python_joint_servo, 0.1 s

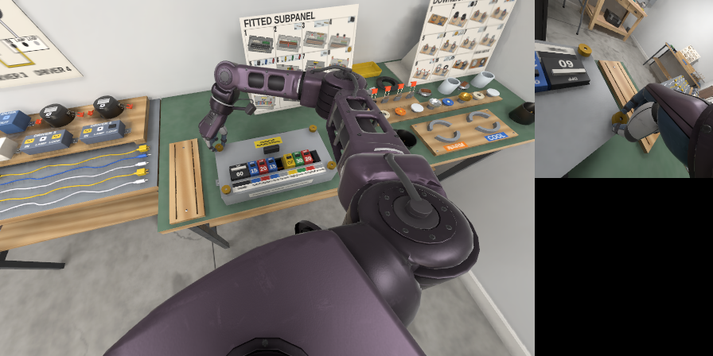R joints 75 39 -81 85 111 -70 -65, 487 -77 929, 0 0 -100, -24 97 0, 8, tips 13 26 104, 13 55 105, 6 37 55, -8 34 49, -18 33 45. Torso joints 675. Base. Camera 107 -34 1377, 41 -23 -88, -50 -87 0
arm.servo_j([1.302, 0.682, -1.416, 1.492, 1.944, -1.221, -1.135])
arm.gripper.move(0.008)
arm.move_thumb(0.013, 0.026, 0.104)
arm.move_index(0.013, 0.055, 0.105)
arm.move_middle(0.006, 0.037, 0.055)
arm.move_ring(-0.008, 0.034, 0.049)
arm.move_little(-0.018, 0.033, 0.045)
torso.move(0.675)
base.move(0.000, 0.000, 0.000)

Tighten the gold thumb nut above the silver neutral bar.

arm.servo_j([1.316, 0.732, -1.453, 1.578, 1.894, -1.098, -0.958])
arm.gripper.move(0.000)
arm.move_thumb(0.017, 0.059, 0.087)
arm.move_index(0.020, 0.019, 0.085)
arm.move_middle(0.006, 0.037, 0.054)
arm.move_ring(-0.008, 0.034, 0.048)
